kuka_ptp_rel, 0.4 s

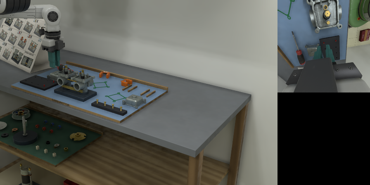R joints -83 76 103 119 -72 -86 53, 649 124 117, -1 0 -100, -100 2 1, 17. Torso joints 534. Base. Camera -581 -1080 705, 78 48 -39, 53 -85 2

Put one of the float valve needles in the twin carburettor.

PTP_REL {A1 -0.64, A2 -3.54, A3 4.53, A4 -3.95, A5 4.87, A6 3.48, A7 2.48}
